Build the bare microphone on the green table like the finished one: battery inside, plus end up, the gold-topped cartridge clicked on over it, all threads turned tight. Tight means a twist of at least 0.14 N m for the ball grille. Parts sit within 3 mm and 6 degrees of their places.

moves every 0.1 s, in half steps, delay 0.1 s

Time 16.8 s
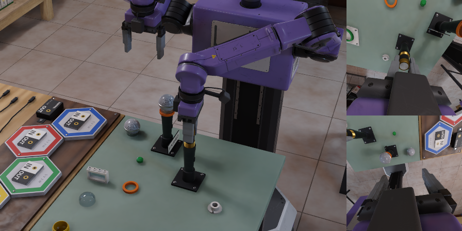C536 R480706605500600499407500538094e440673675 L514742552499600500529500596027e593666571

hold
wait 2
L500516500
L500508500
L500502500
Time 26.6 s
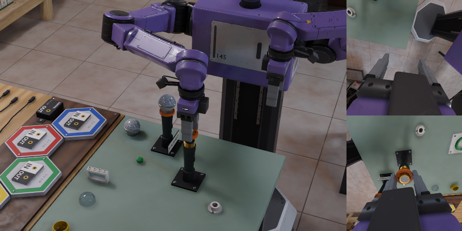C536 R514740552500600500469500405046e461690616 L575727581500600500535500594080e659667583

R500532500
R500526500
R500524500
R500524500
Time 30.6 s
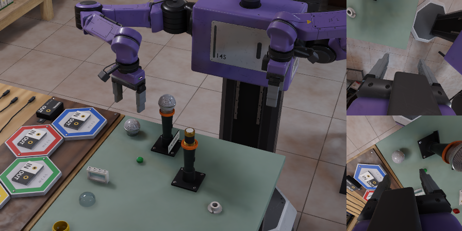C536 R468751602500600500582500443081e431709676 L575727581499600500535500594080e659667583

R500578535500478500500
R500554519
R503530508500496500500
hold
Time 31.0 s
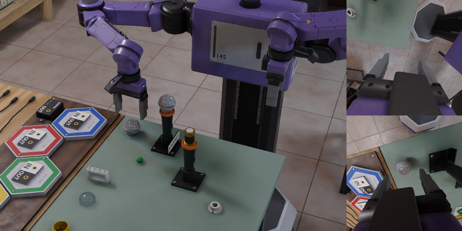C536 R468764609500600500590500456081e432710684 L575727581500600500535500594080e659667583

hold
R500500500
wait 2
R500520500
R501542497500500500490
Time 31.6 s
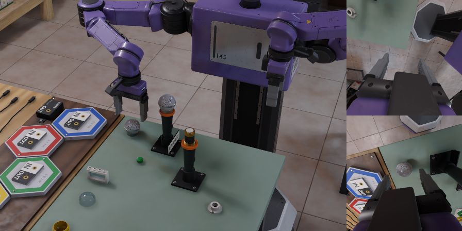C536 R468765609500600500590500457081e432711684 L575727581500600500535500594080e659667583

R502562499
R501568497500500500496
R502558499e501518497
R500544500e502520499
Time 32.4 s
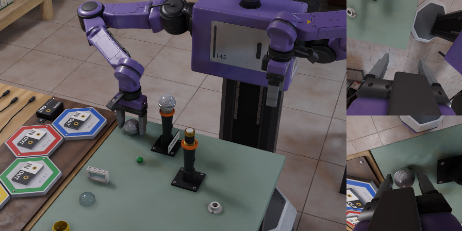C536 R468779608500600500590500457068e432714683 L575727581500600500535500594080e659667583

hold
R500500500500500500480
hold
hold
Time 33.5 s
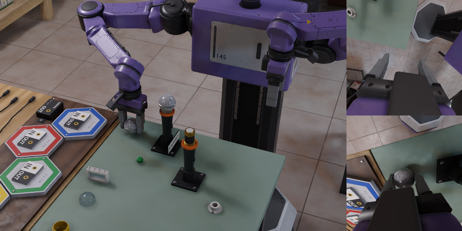C536 R468777608500600500590500457052e432714683 L575727581500600500535500594080e659667583

R506400480500472500500
R512400462500460500500
R515404441500452500500e496500418
R519412425500448500500e497504403
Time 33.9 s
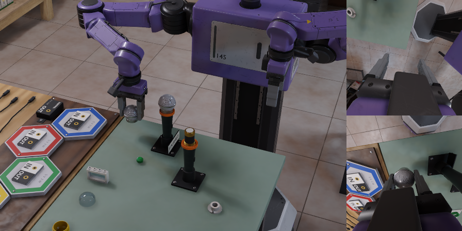C536 R469760605500600500596500472052e431711678 L575727581500600500535500594080e659667583

R523418415500448500500e503504390
R524422410500448500500
R526426409500448500500
R526426409500448500500
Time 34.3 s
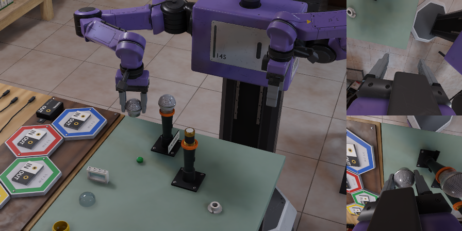C536 R472749594500600500600500496052e431711665 L575727581500600500535500594080e659667583

R529428407500448500500
R532430407498448501500
R543436410498448501500
R556444411497448499500
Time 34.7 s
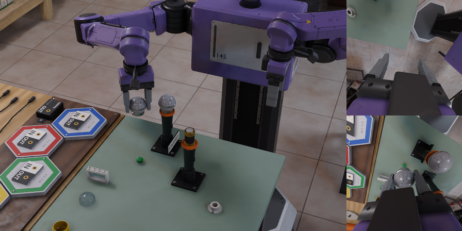C536 R477736577500600501596500528052e437706643 L575727581500600500535500594080e659667583

R571454416497448499500
R582464423499448498500e561472408
R594476432498448501500e565468415
R601486440498448501500
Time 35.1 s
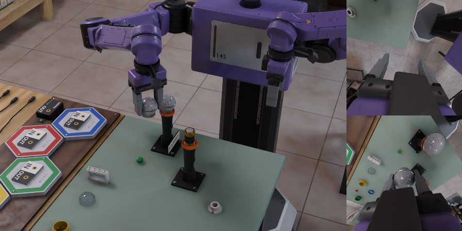C536 R486729566500600501586499551052e444703632 L575727581500600500535500594080e659667583

R607494445497450499500
R608500450499454498500
R600500457499468498500
R585502466
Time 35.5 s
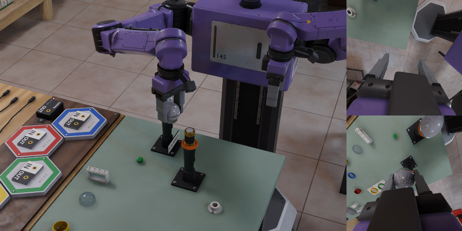C536 R502727556500600501568500573052e455700619 L575727581500600500535500594080e659667583

R556502477
R530502488
hold
hold
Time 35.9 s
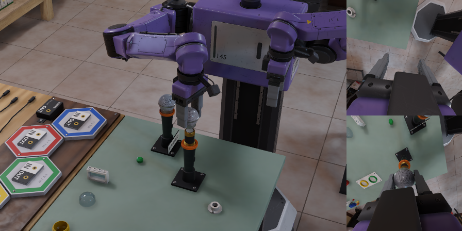C536 R514728552500600500563500578052e463700613 L576727581500600500535500594080e659667583

hold
hold
hold
R500506500500490500500
R500514500500480500500
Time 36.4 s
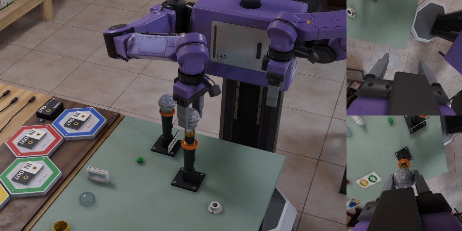C536 R514728552500600500563500578052e463700613 L575727581500600500535500594080e659667583

R500522500500468500500e501536497
R500530500500460500500
R500532500500456500500
R500534500500454500500
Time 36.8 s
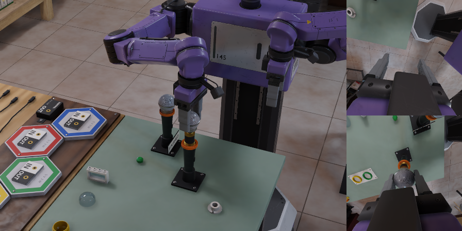C536 R514731552500600500549500587052e463704612 L575727581499600500535500594080e659667583

R500534500500452500500
R500536500500452500500
R500534500500454500500
R500530500500460500500
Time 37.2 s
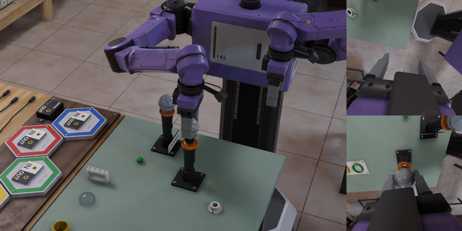C536 R514737552500600500525500597052e464711612 L575727581499600500535500594080e659667583

R500524500500470500500
R501520502500482500500
R501518502
R500518500
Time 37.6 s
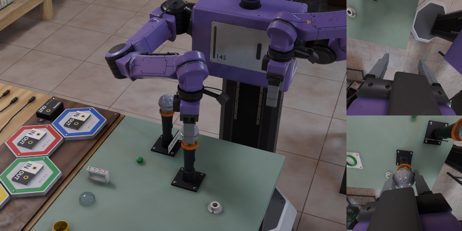C536 R514741552500600500509500600052e464716612 L575727581500600500535500594080e659667583

R500512500e506516499
hold
hold
hold
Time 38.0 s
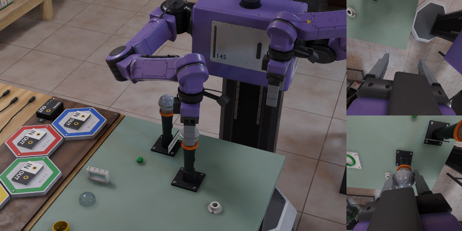C536 R514742552500600500508500600052e465718612 L575727581500600500535500594080e659667583

hold
R500504500500544500500
R500504500500590500500
R500504500500630500500e481456507
R500504500500646500500
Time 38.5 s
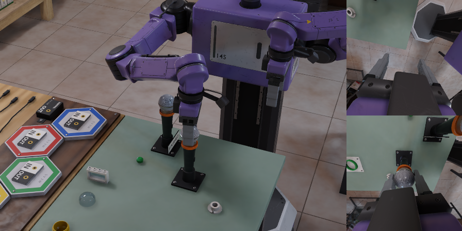C536 R514742552500600500524500597052e464717612 L575727581500600500535500594080e659667583

R500502500500650500500e485452507
R498502501500652500500
R498502501501652502500e489446509
R501502502500652500500
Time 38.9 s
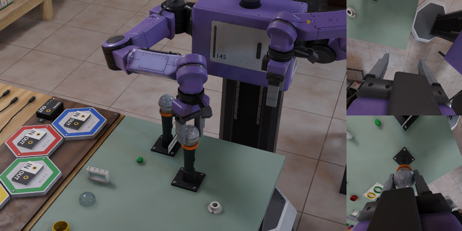C536 R514742551500600500586500551051e461709614 L575727581500600500535500594080e659667583

R501502502503652501500e497446507
R501502502500652500500
R501502502502652499500e500450507
R501502502500652500500
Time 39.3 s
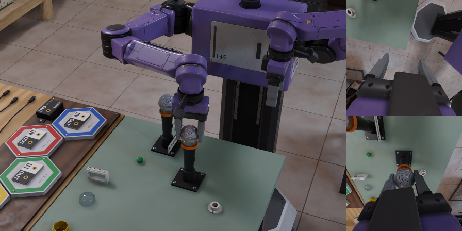C536 R514742551500600500596500471051e460700615 L575727581500600500535500594080e659667583

R503502501502652499500e504448510
R503502501502652499500
R503502501502652499500e510450508
R503500501503650501500
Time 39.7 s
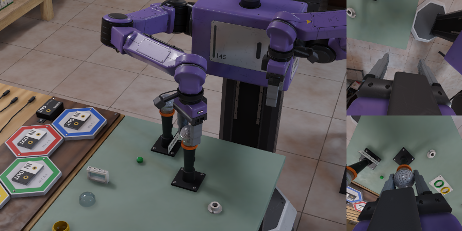C536 R513743552500600500544499410051e460692616 L575727581500600500535500594080e659667583

R503500501501650502500e516450507
R503500501501650502500
R504500500500652500500e520448509
R503500498500652500500
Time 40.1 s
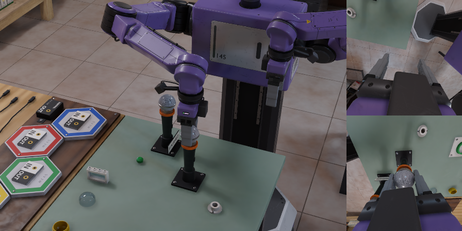C536 R513743552500600500456500410051e463681618 L575727581500600500535500594080e659667583

R503500498500652500500e525450510
R503500498500652500500
R502500499500652500500
R502500499500650500500e535448511
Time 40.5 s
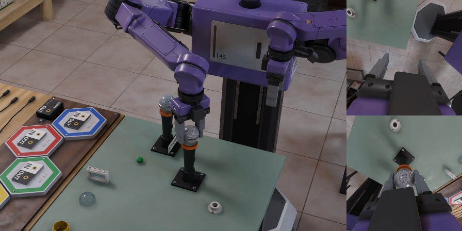C536 R514743552500600500407500462051e466675620 L575727581500600500535500594080e659667583

R501500497500650500500
R501500497500650500500e540454511
R501500497500652500500
R501500497500652500500e550456512
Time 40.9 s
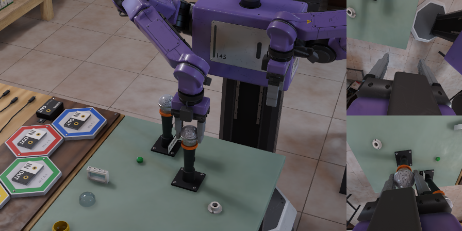C536 R514743552500600500409500541051e472667621 L575727581500600500535500594080e659667583

R501500497500652500500
R501500497500650500500e557460512
R499500498499650503500
R499500498499642503500e558466511
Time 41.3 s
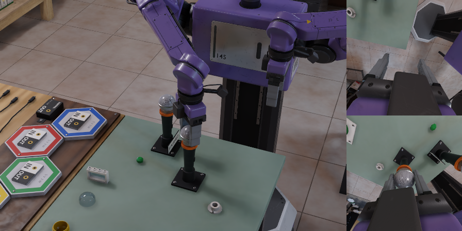C536 R514743552501600500469500595051e480660623 L575727581500600500535500594080e659667583

R499500498499606503500
hold
hold
R500500500500506500513
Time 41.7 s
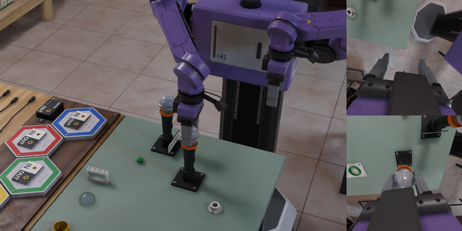C536 R514743552500600500532500595051e488656625 L576727581500600500535500594080e659667583

hold
hold
hold
R500500500500492500500
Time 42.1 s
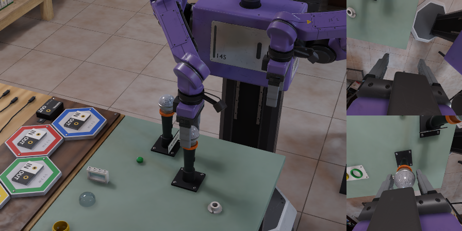C536 R514743551500600500534500594064e488655625 L575727581500600500535500594080e659667583

R500500500500454500500
R500500500500410500500e461520494
R500500500500374500500
R498500501500358500500e439538488
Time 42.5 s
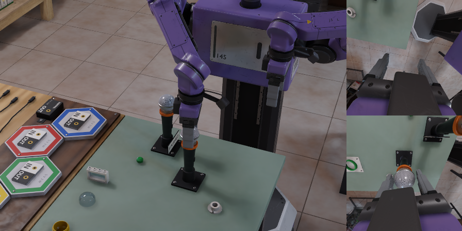C536 R514743552500600500508500600064e486656624 L576727581499600500535500594080e659667583

R498500501500352500500
R498500501500350500500
R500498500500350500500e446548489
R500500500500350500500
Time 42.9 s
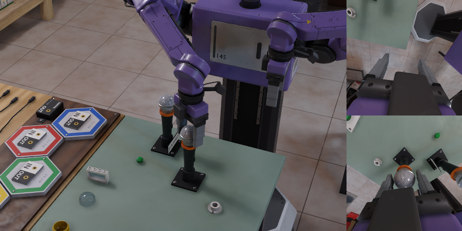C536 R514743552500600500434500575064e477662623 L575727581499600500535500594080e659667583

R499500498500350500500
R499500498500350500500e459552488
R500500500500350500500
R500500500500350500500e464556487
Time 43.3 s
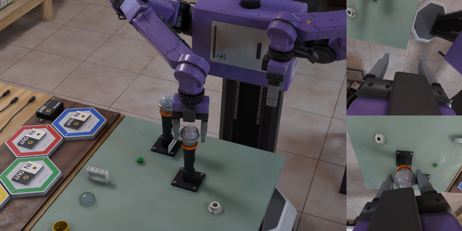C536 R514743552500600500400500503064e470670621 L575727581499600500535500594080e659667583

R500500500500350500500
R500500500500350500500e473556486
R500500500500350500500
R500500500500350500500e479556489
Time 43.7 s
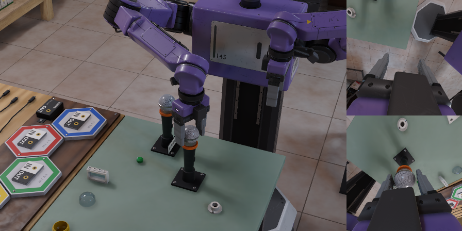C536 R514743552500600500437500422064e464680618 L575727581500600500535500594080e659667583

R500500500500350500500
R498500501500350500500e483556492
R500500500500350500500
R500500500500350500500e489556490
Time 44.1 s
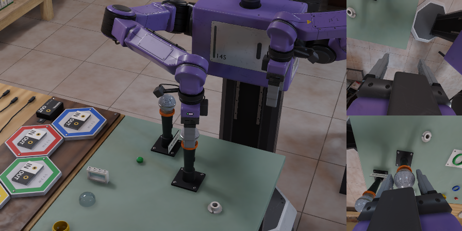C536 R514743552500600500504500400064e462687617 L575727581499600500535500594080e659667583

R500500500500350500500
R500500500500350500500e497558488
R500500500500350500500
R500500500500350500500
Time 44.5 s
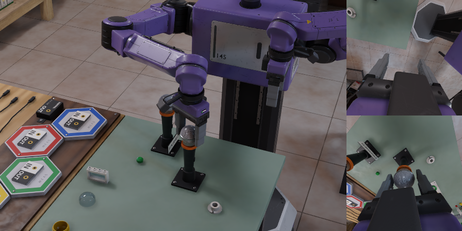C536 R514743552500600500576500435064e460695616 L575727581500600500535500594080e659667583

R500500500500350500500e504554491
R500500500500350500500
R500502500500350500500e505558492
R500500500499350498500
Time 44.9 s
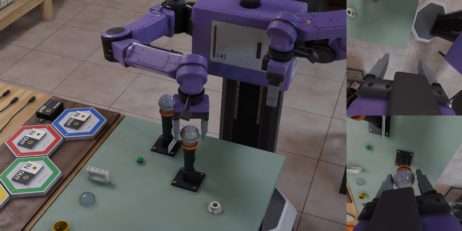C536 R514743552500600500599500511064e461703614 L575727581500600500535500594080e659667583

R500500500499350498500e512558493
R500500500500350500500
R500500500500350500500e517556494
R500500500500358500500
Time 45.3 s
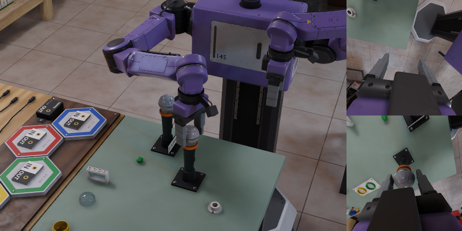C536 R514743552500600500560500580064e462712613 L575727581499600500535500594080e659667583

R500500500500396500500
R500502500500440500500
hold
hold
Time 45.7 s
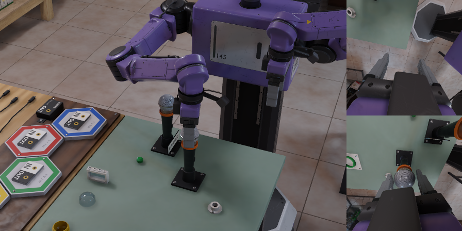C536 R514743552500600500509500600064e464718612 L575727581500600500535500594080e659667583

hold
hold
R500498500500500500484
hold
hold
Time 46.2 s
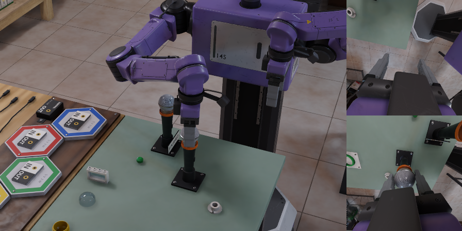C536 R514743552500600500508500600053e465718612 L575727581500600500535500594080e659667583

hold
R497498499500524500500
R497498499500568500500e490482504
R497498499500610500500
R497498499500636500500
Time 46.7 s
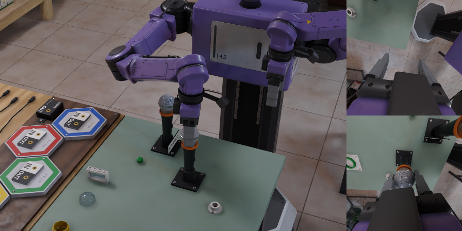C536 R514743552500600500518500598052e464717612 L575727581499600500535500594080e659667583

R498498501501646502500e484444505
R498498501501650502500
R498498501501652502500e490446506
R498498501500652500500
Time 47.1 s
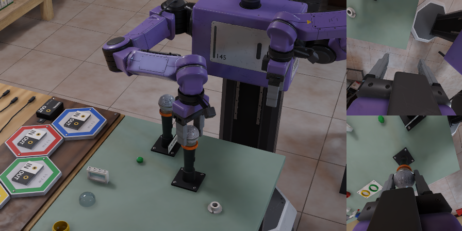C536 R514743551500600500580500560052e462710613 L575727581500600500535500594080e659667583

R501498502500650500500e492446510
R501498502500650500500
R501498502501650502500e500446507
R501498502501650502500
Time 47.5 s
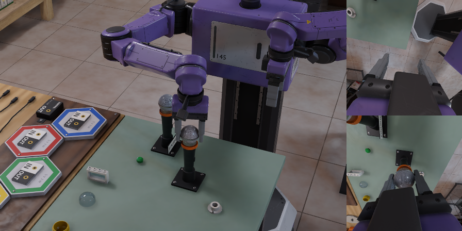C536 R514743551500600500596500472052e460699615 L575727581500600500535500594080e659667583

R501498502501648502500e503452508
R503498501501648502500
R503498501500650500500
R503498501500650500500e511444510
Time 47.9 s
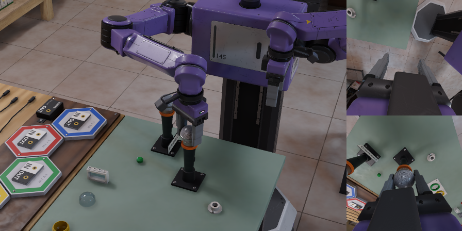C536 R513743551500600500546500411052e460691617 L575727581500600500535500594080e659667583

R503498501500650500500
R504498500500650500500e515450509
R504498500502650499500
R504498500502650499500e521450508
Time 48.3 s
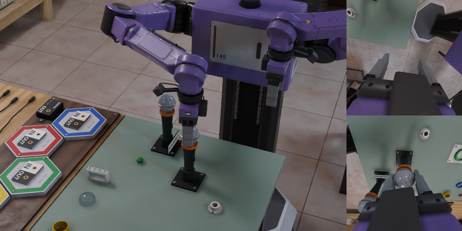C536 R513743552500600500467500406052e463683618 L575727581500600500535500594080e659667583

R503498498500648500500
R503498498500648500500e527450509
R503498498500648500500
R502498496500650500500e532452511
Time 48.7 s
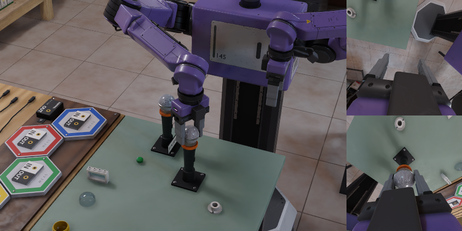C536 R513743552500600500413500450052e465676619 L575727581500600500535500594080e659667583

R502498496500650500500
R502498496500650500500e540452511
R501498497500650500500
R501498497498650501500e547452511
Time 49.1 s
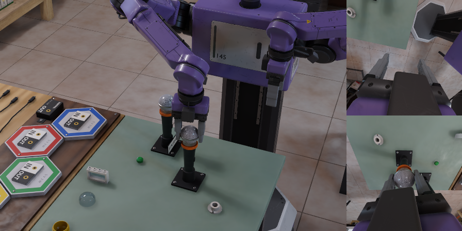C536 R514743552500600501404500529052e471668621 L575727581500600500535500594080e659667583

R501498497498650501500
R501498497499650503500e554456511
R499498498501650502500
R499498498500650500500
